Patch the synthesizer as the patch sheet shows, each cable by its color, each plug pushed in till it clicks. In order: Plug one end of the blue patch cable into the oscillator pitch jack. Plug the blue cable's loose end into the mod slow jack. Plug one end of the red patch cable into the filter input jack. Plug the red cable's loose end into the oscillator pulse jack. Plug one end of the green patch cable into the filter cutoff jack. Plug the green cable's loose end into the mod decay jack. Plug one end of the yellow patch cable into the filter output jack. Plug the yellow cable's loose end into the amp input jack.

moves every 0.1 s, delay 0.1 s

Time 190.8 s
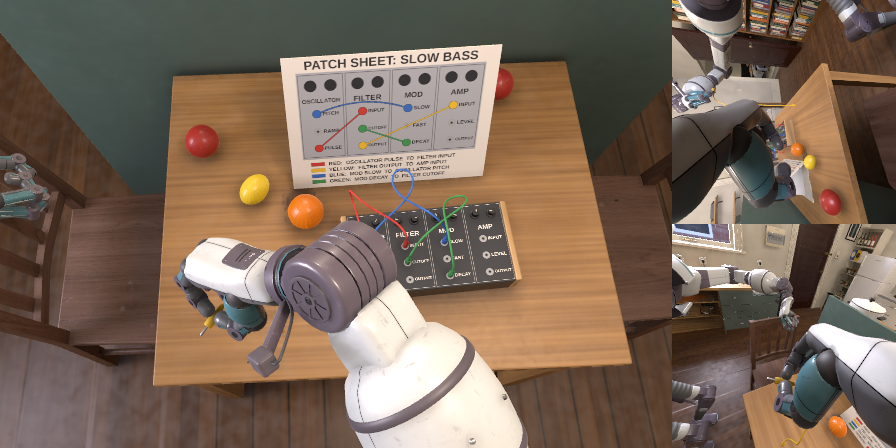C569 R458678287476593474423498564000t525545633i528568636m508556579e552670199 L369725357560564548437500578012t524465633i526419635m509445593e231697290

R490496498
Rt503519489i504481487
Rt502515492i502484490m500500499
R501500500t502511494i502488492m500500498
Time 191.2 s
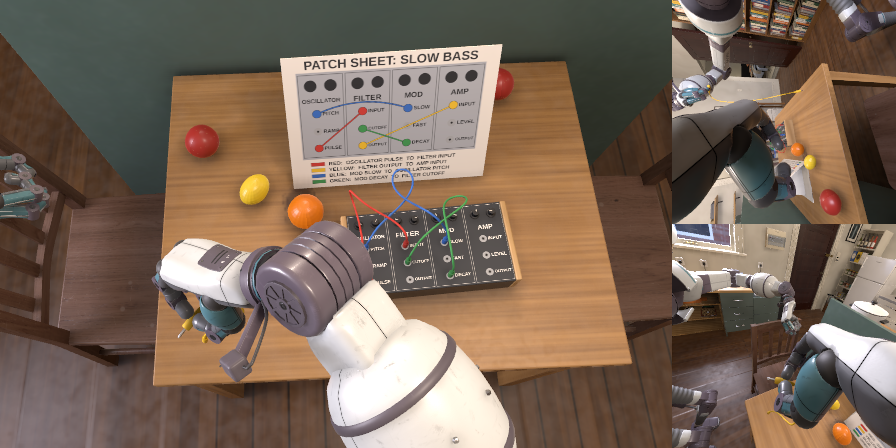C569 R454676286475593474423497564000t525545633i527568636m508556578e552668202 L369725357560564548437500578012t524465633i526419635m509445593e231697290

Rt502509495i502490494m500500499
Rt501509495
Rm500500501
hold
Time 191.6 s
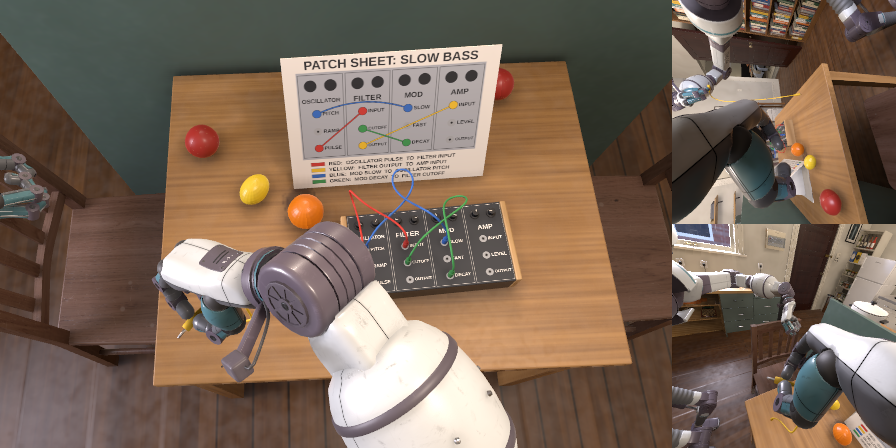C569 R454676286475593474423497564000t526544633i528568636m508556577e552668201 L369725357560564548437500578012t524465633i526419635m509445593e231697290

hold
hold
hold
hold
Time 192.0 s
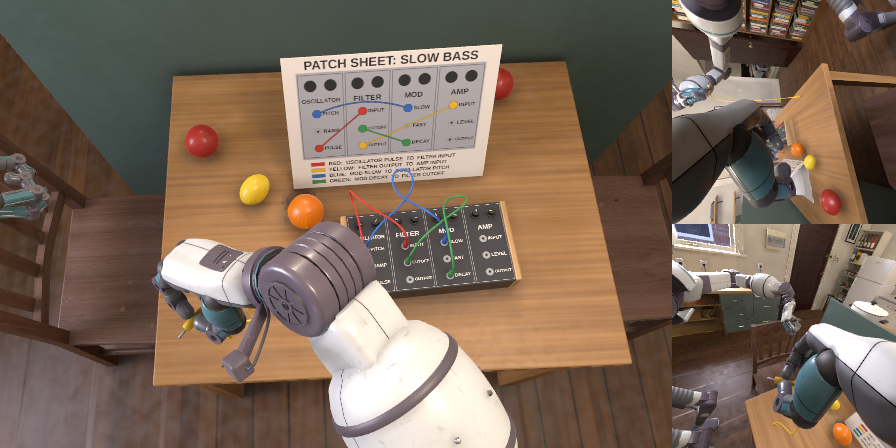C569 R454676286474593474423497564000t526544633i528568636m508556578e552668201 L369725357560564548437500578012t524465633i526419635m509445593e231697290

hold
hold
hold
hold
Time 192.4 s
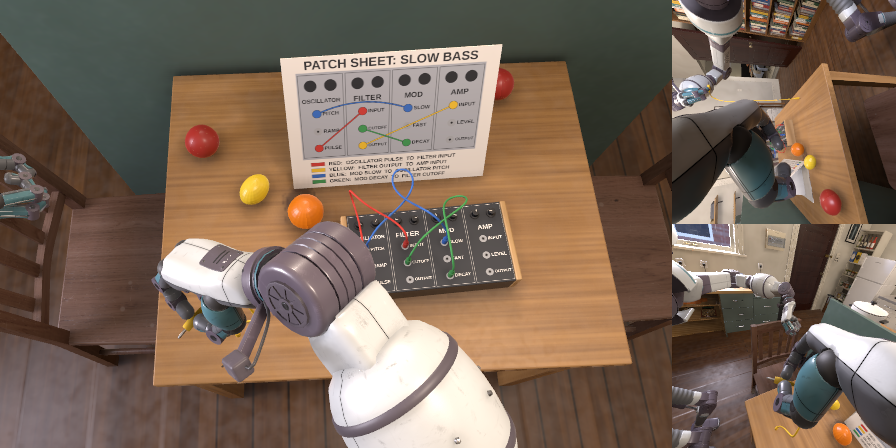C569 R454676286474593474423497564000t526544633i528568636m508556578e552668201 L369725357560564548437500578012t524465633i526419635m509445593e231697290

hold
hold
hold
hold
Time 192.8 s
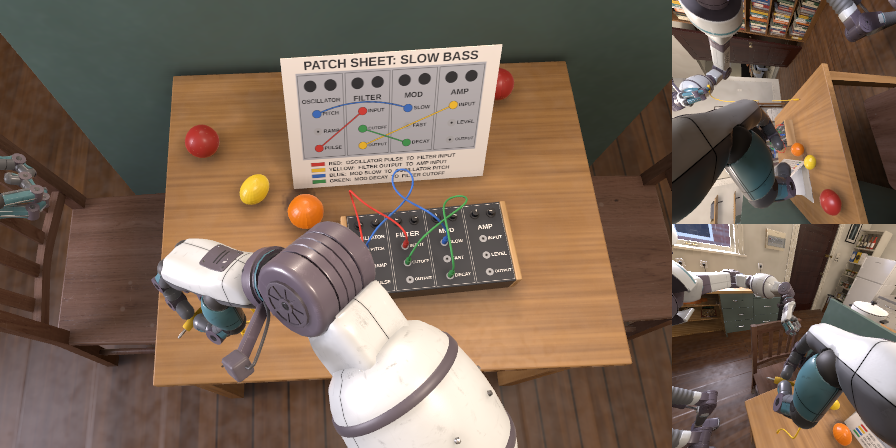C569 R454676286475593474423497564000t526544633i528568636m508556578e552668201 L369725357560564548437500578012t524465633i526419635m509445593e231697290

hold
hold
hold
hold
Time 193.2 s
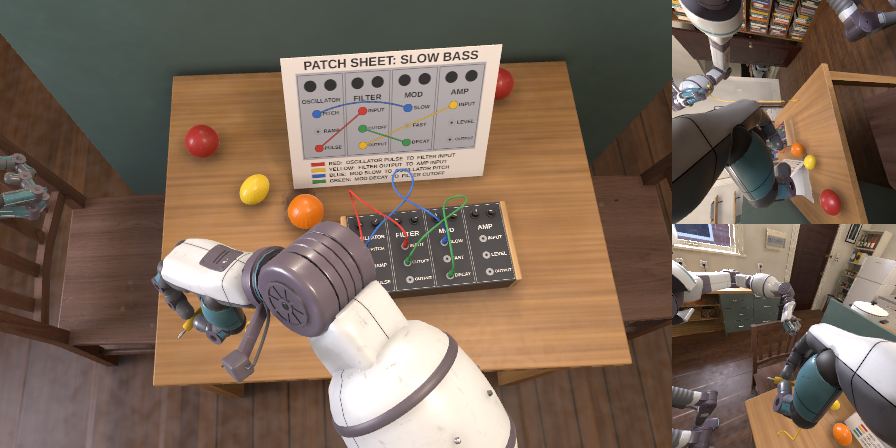C569 R454676286475593474423497564000t526544633i528568636m508556578e552668201 L369725357560564548437500578012t524465633i526419635m509445593e231697290

hold
hold
hold
hold
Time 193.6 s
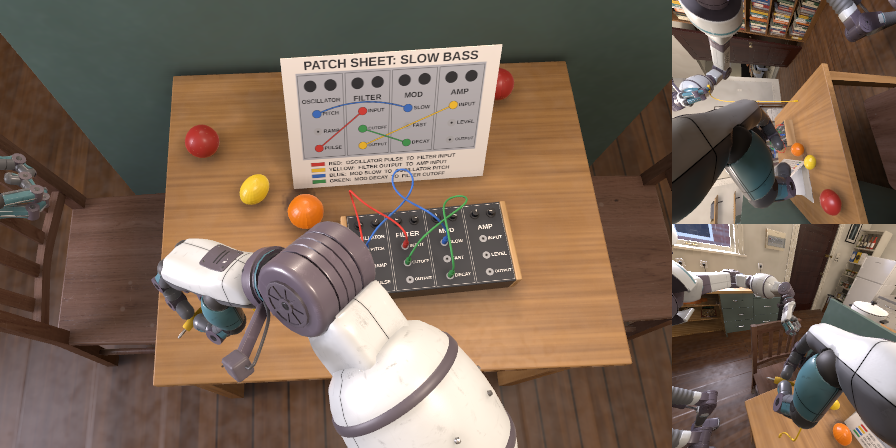C569 R454676286475593474423497564000t526544633i528568636m508556578e552668201 L369725357560564548437500578012t524465633i526419635m509445593e231697290

hold
hold
hold
hold
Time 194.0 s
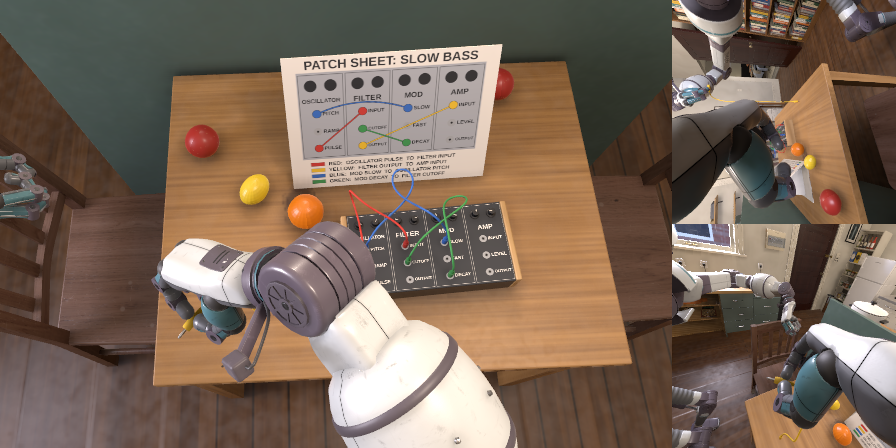C569 R454676286475593474423497564000t526544633i528568636m508556578e552668201 L369725357560564548437500578012t524465633i526419635m509445593e231697290

hold
hold
hold
hold
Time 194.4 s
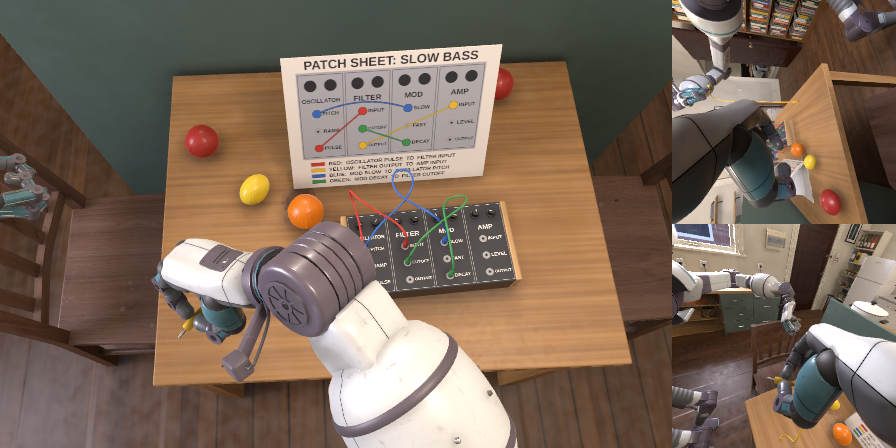C569 R454676286475593474423497564000t526544633i528568636m508556578e552668201 L369725357560564548437500578012t524465633i526419635m509445593e231697290

hold
hold
hold
hold
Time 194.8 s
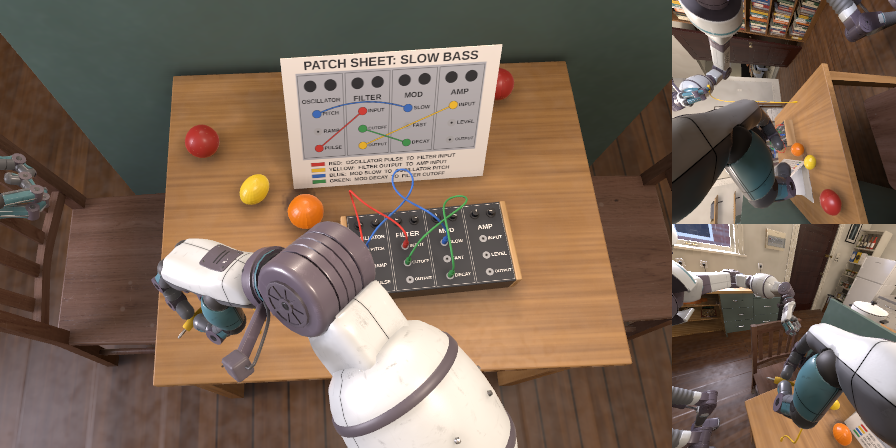C569 R454676286475593474423497564000t526544633i528568636m508556578e552668201 L369725357560564548437500578012t524465633i526419635m509445593e231697290

hold
hold
hold
hold
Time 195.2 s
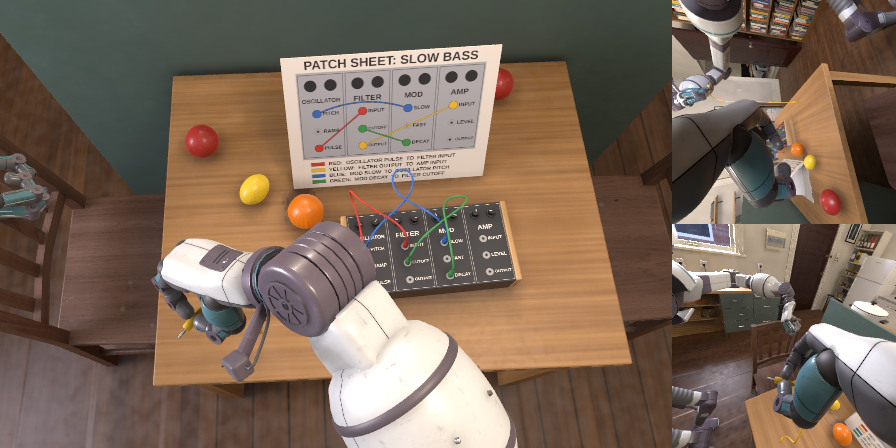C569 R454676286475593474423497564000t526544633i528568636m508556578e552668201 L369725357560564548437500578012t524465633i526419635m509445593e231697290

hold
hold
hold
hold
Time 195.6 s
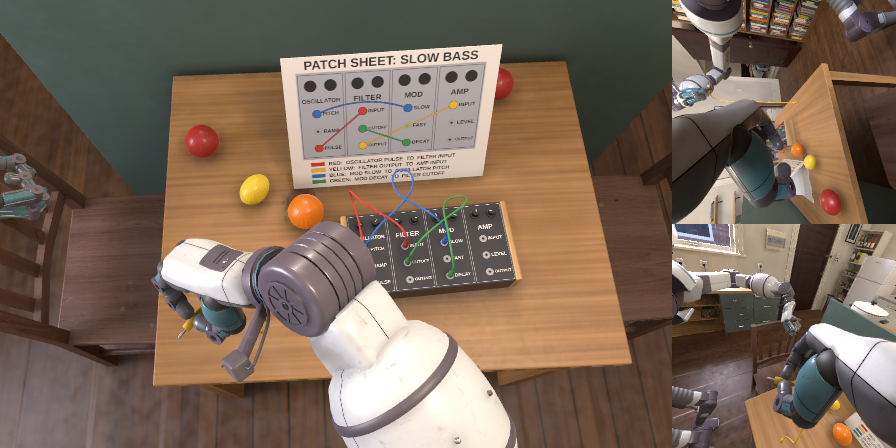C569 R454676286475593474423497564000t526544633i528568636m508556578e552668201 L369725357560564548437500578012t524465633i526419635m509445593e231697290

hold
hold
hold
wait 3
R500511500
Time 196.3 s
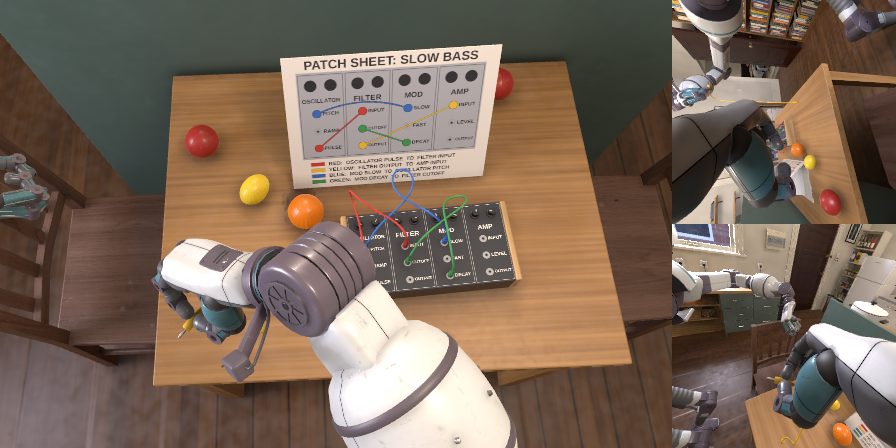C569 R454676286475593474423497564000t526544633i528568636m508556578e552668201 L369725357560564548437500578012t524465633i526419635m509445593e231697290

R501522500
R503529501
R507530501
R517528502501500500500
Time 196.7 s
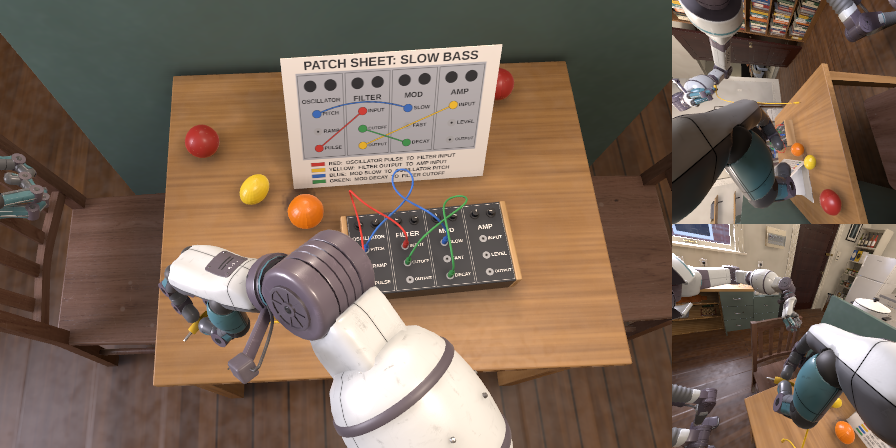C569 R454684286475593474423497564000t526544633i528568636m508556578e552671199 L369725357560564548437500578012t524465633i526419635m509445593e231697290

R526525501503499499500t502512494i502488492
R535526500508497496500
R540528499513496494500t501511495i500489493
R541529498516495492500i498488492
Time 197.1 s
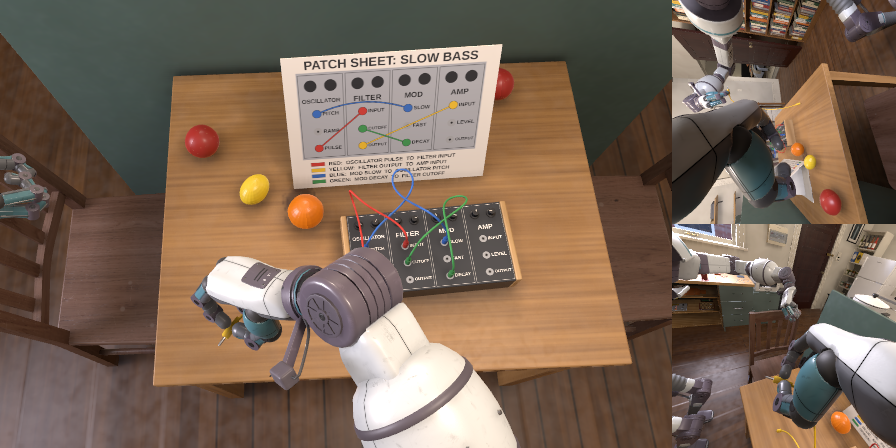C569 R465696287477595478422495562000t526544634i532568636m508556578e552678191 L369725357560564548437500578012t524465633i526419635m509445593e231697290

R540529498517495492500t502513493i499487491
R538528498518495492500t503515492i502485490
R537527498518495492500t503517491i502483489e490520462
R536527498517495491500t503519489i502481487e489518463
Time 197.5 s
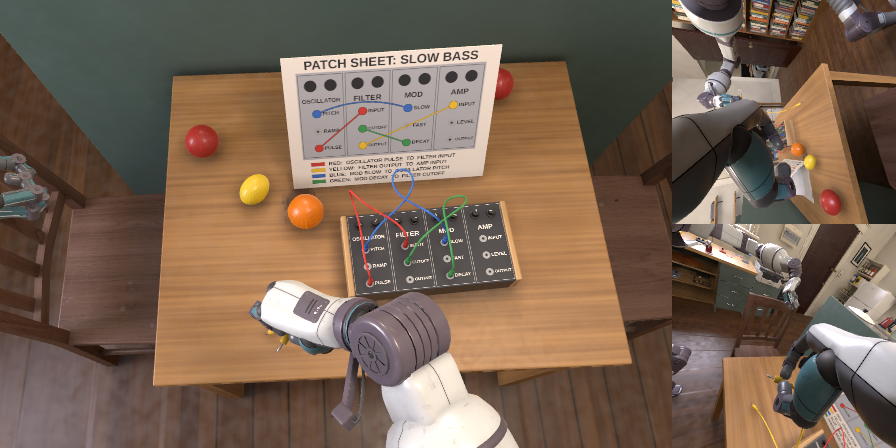C569 R482709288487599502417488554000t526544633i529568636m508556578e549689175 L369725357560564548437500578012t524465633i526419635m509445593e231697290

R535527498516495491500t503521488i504480486
R534525499517495492500
R535527498517495492500
R535527499517495492500t503520489i504481487
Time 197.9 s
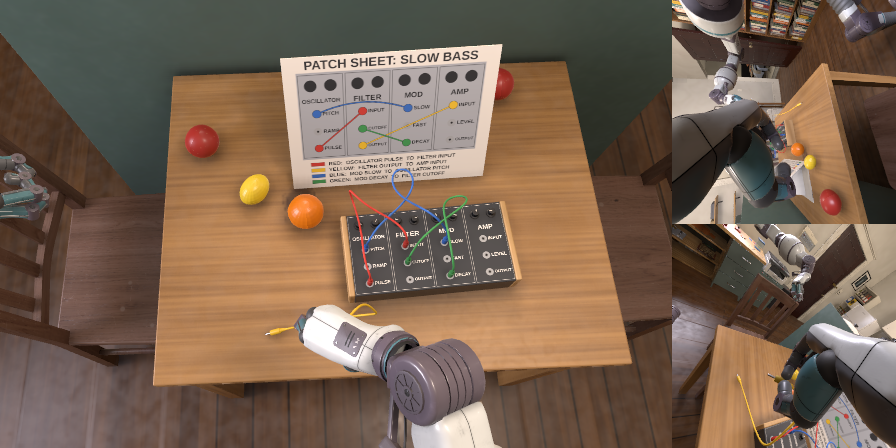C569 R498720288497596526411485544000t526545633i528568636m508556578e544697160 L369725357560564548437500578012t524465633i526419635m509445593e231698290

R533527500517495492500
R532528503517495492500t503521488i504480486
R532529507517495492500e487518483
R530530512517495492500t503519489i504482487e491514492
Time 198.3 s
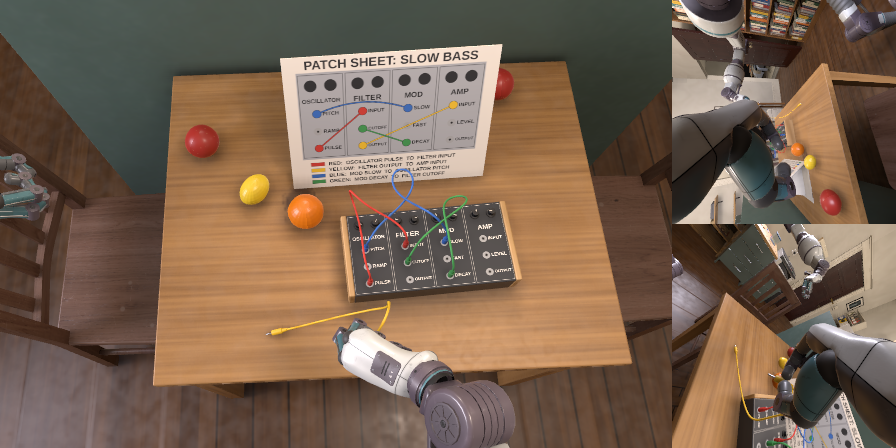C569 R513732290504586550407485533000t526544633i528568636m508556578e537707148 L369725357560564548437500578012t524465633i526419635m509445593e231698290

R528531517517495492500t503521488i504480486
R525531523517495492500
R522530529517495492500
R518530535517495492500e504518519
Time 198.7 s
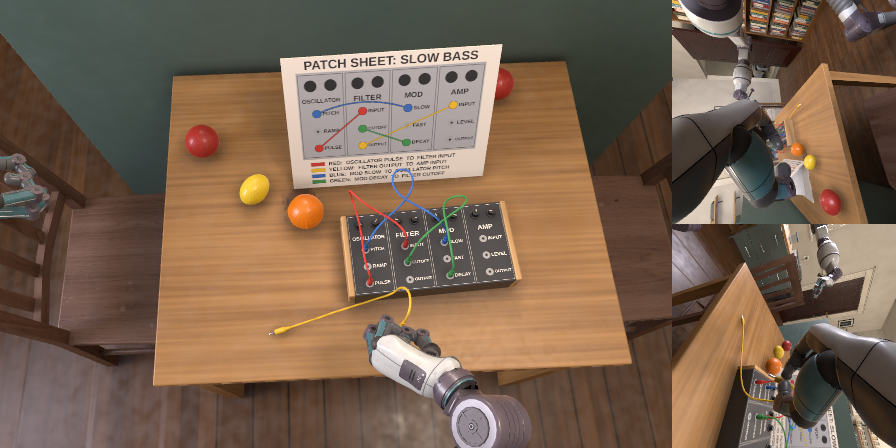C569 R525744298508570571403488522000t526544633i528568636m508556578e535714147 L369725357560564548437500578012t524465633i526419635m509445593e231697290

R514529540517495492500e506518525
R510526541515496493500e507517529
R506522539513497494500e506517530
R503517534508498496500e507510527
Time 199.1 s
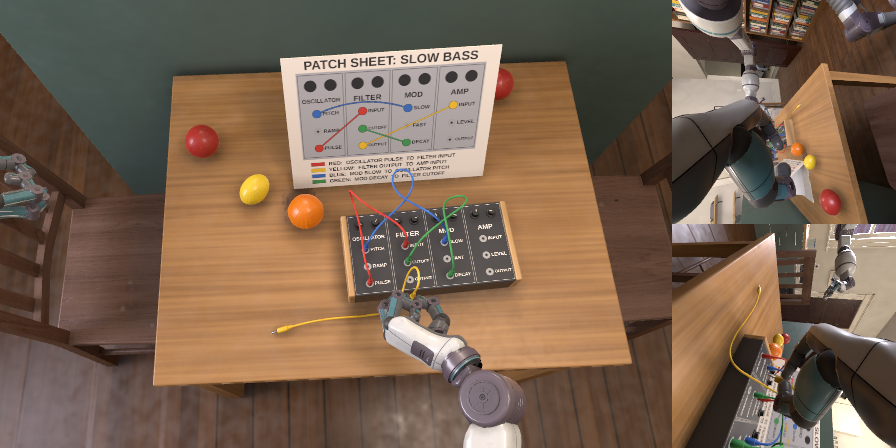C569 R531756315508550586401494512000t526544633i528568636m508556578e537722158 L369725357560564548437500578012t524465633i526419635m509445593e231697290

R502512527e508502524
R501505515e506497514
hold
Rt503520489i504481487
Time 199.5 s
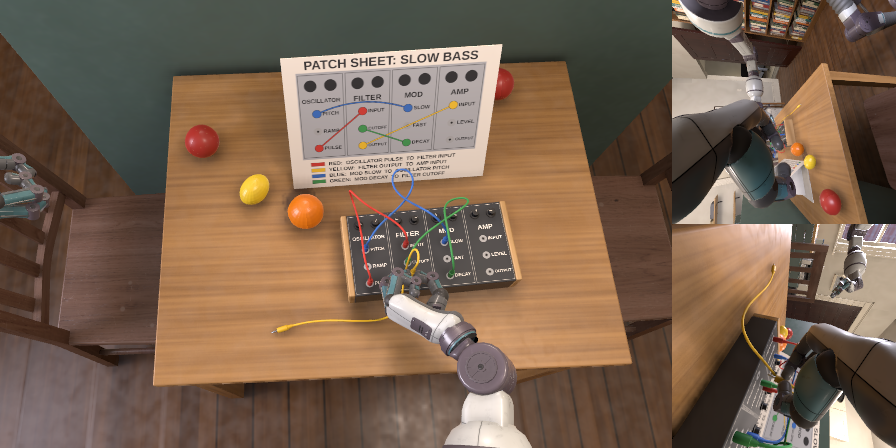C569 R533761327508543590401497510000t526544633i528568636m508556578e540724167 L369725357560564548437500578012t524465633i526419635m509445593e231697290

Rt502516492i503485490m500500499
Rt502512494i502488493m500500498
Rt502509495i502491494m500500499
hold
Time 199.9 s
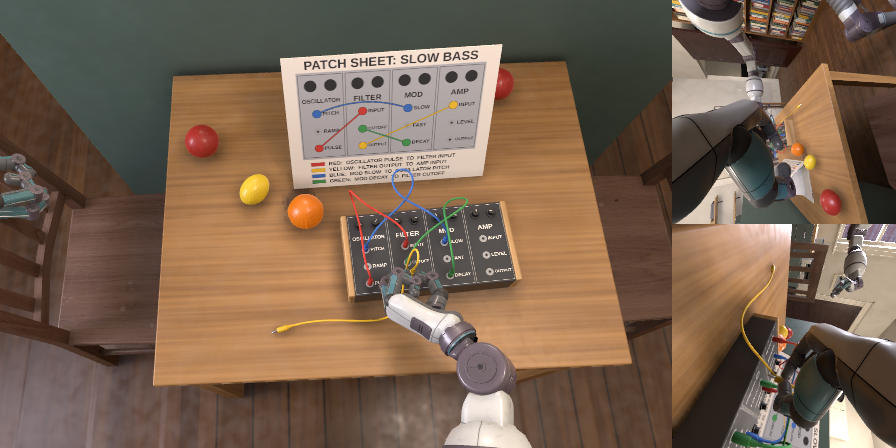C569 R532761326508544590401497510000t526544633i527568636m508557577e540724167 L369725357560564548437500578012t524465633i526419635m509445593e231697290

R500500500m500500501
hold
hold
R501504500502500498500
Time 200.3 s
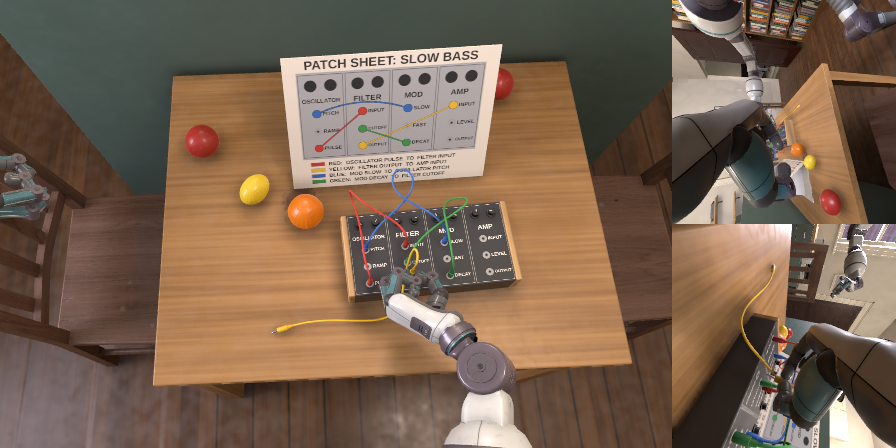C569 R532761326508544590401497510000t527544633i528568636m508556577e540724167 L369725357560564548437500578012t524465633i526419635m509445593e231697290

R502507499503500495500
R502507498503500495500t501511495i501489494m500499501
R501505499502500496500t501509495i501490494
hold
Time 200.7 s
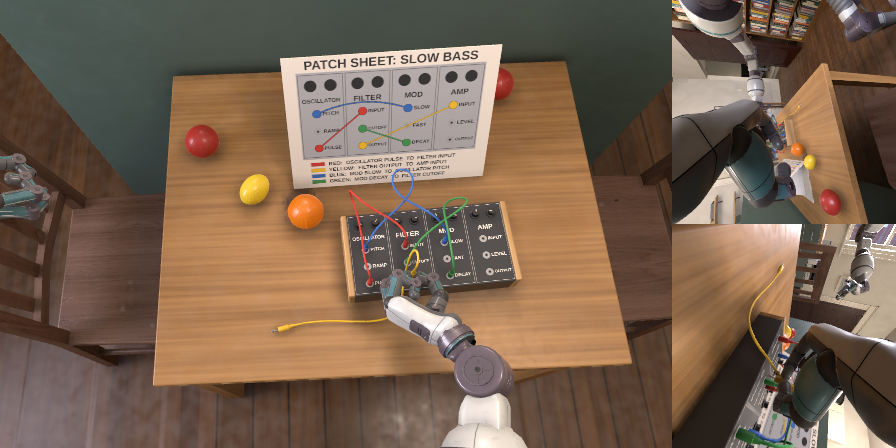C569 R533763326510540591401502510000t526544633i528568636m508556578e539727166 L369725357560564548437500578012t524465633i526419635m509445593e231697290

R501501500501500499500i502491494
Rt501510496
hold
hold
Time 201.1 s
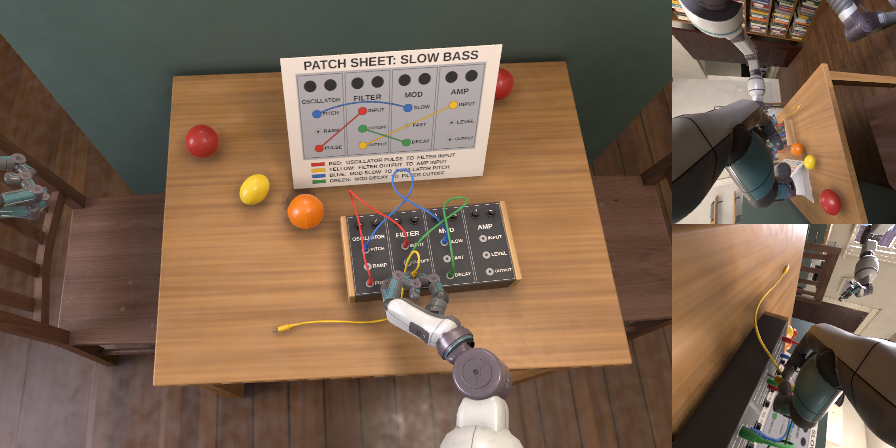C569 R534764326511538592401504510000t526544633i527568635m508556578e538728166 L369725357560564548437500578012t524465633i526419635m509445593e231697290

R499500500
R498500501501500500500
R498500502503500500500
R498500502503500500500
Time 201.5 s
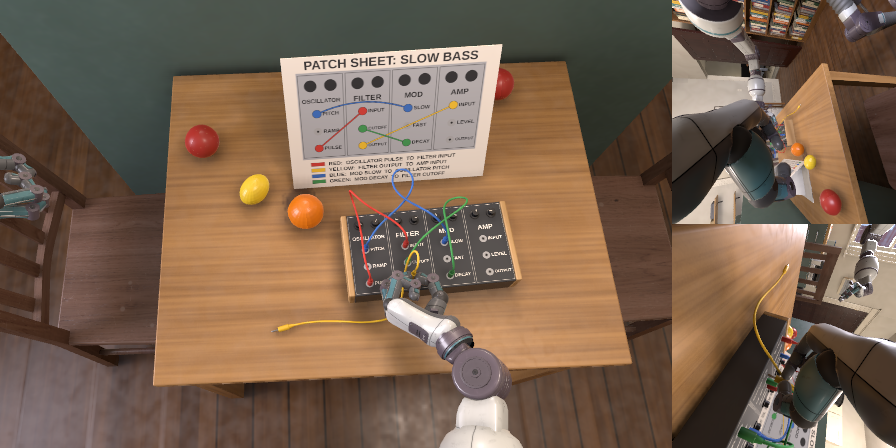C569 R533764326511538592401504510000t526544633i527568635m508556578e538728166 L369725357560564548437500578012t524465633i526419635m509445593e231697290

R499500501503500499500
R499500501
hold
hold
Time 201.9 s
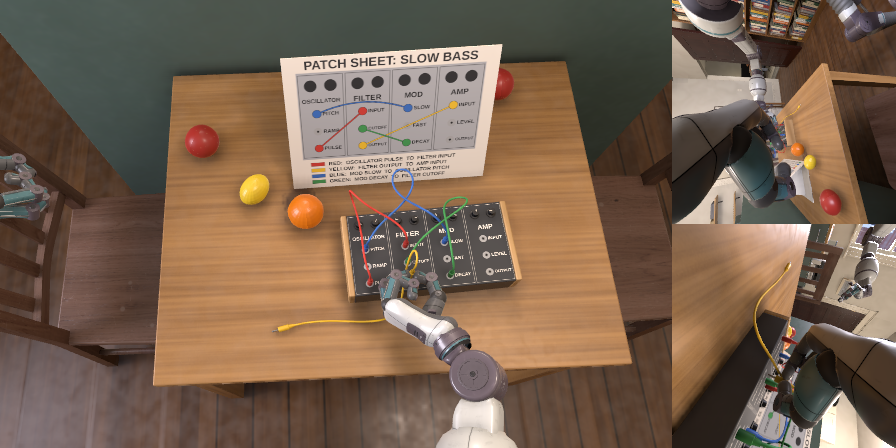C569 R533763327511534593401504510000t526544633i527568635m508556578e536732165 L369725357560564548437500578012t524465633i526419635m509445593e231697290

hold
R502500497
R503500495e499498495
R502500496
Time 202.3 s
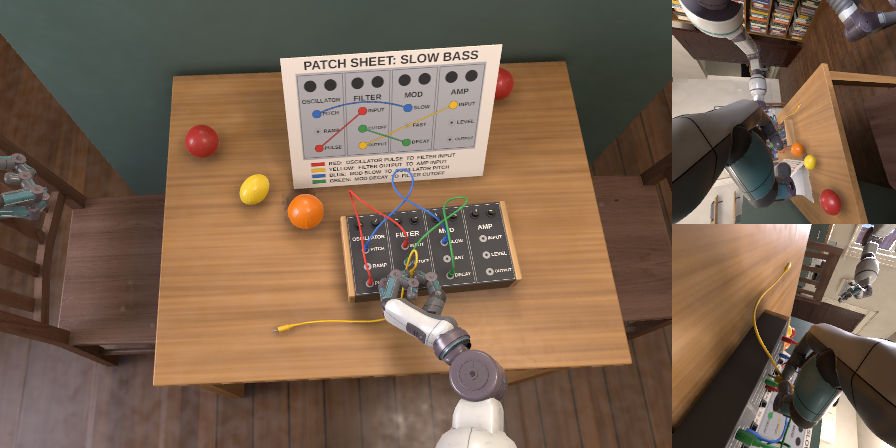C569 R533763327511534593401504510000t526544633i527568635m508556578e536732165 L369725357560564548437500578012t524465633i526419635m509445593e231697290

hold
R500501500
hold
hold
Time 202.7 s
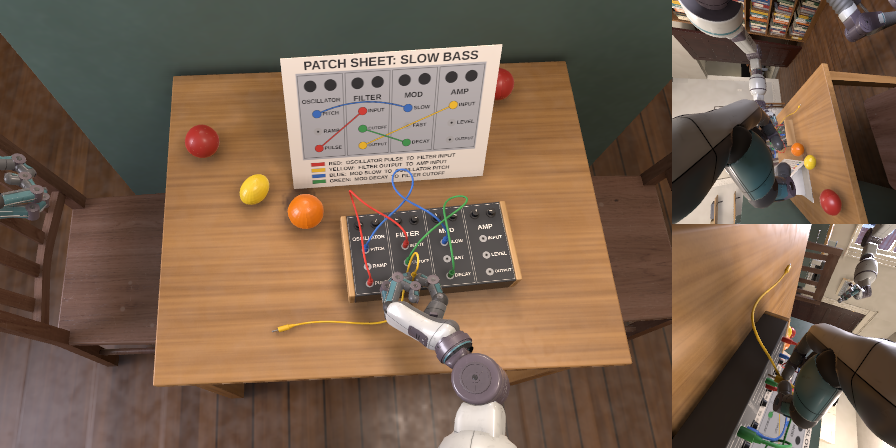C569 R533763326511534593401504510000t526544633i527568635m508556578e536732164 L369725357560564548437500578012t524465633i526419635m509445593e231697290

R499500502
R498500505
hold
hold
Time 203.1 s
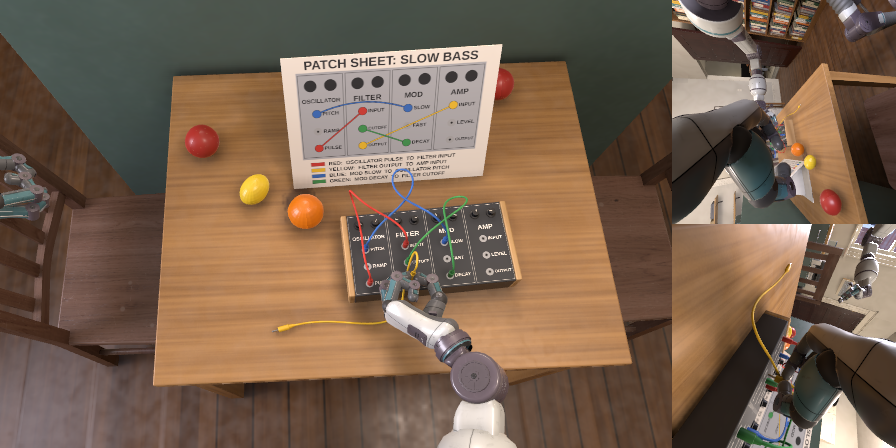C569 R533764327511534593401504510000t526544633i527568635m508556578e536732165 L369725357560564548437500578012t524465633i526419635m509445593e231697290

hold
hold
hold
R499501501
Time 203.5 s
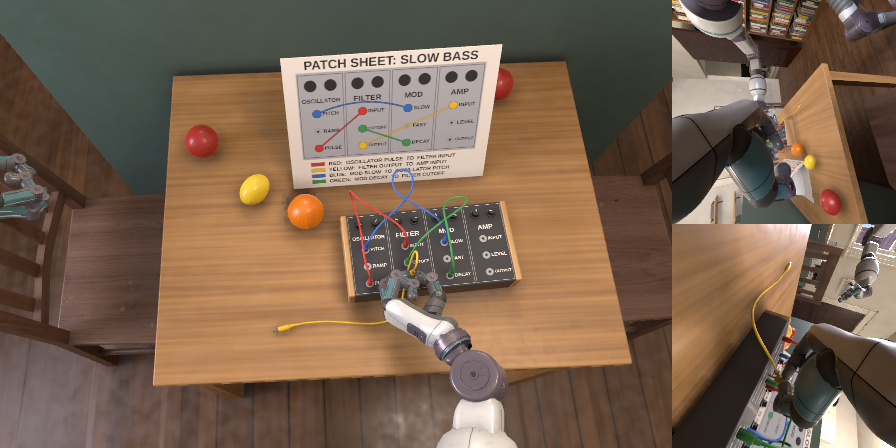C569 R533764327511534593401504510000t526544633i527568635m508556578e536731165 L369725357560564548437500578012t524465633i526419635m509445593e231697290

R499503500
R500505500
R500505499
R500505498499500501500
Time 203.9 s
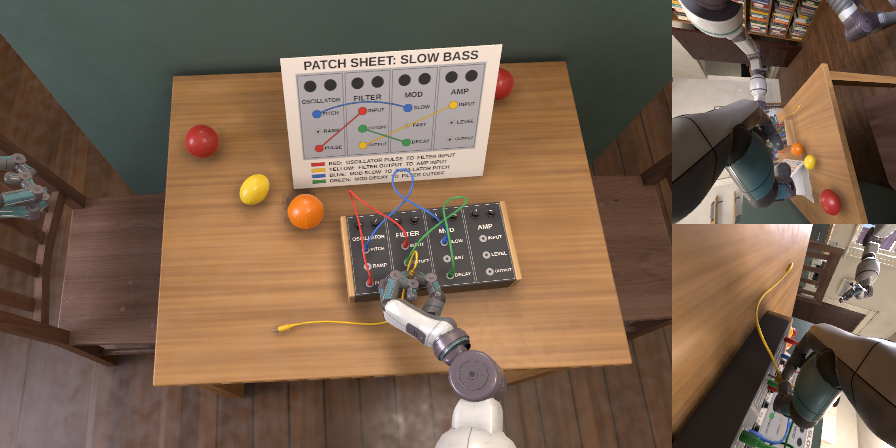C569 R533765327511534593401504510000t526544633i528568635m508556578e536732165 L369725357560564548437500578012t524465633i526419635m509445593e231697290

R500506497497500502500
R501507497496500502500t501512494i502488493
R502509498495500502500t501515492i503485491
R502510499495500503500t502517491i504483490e506490504
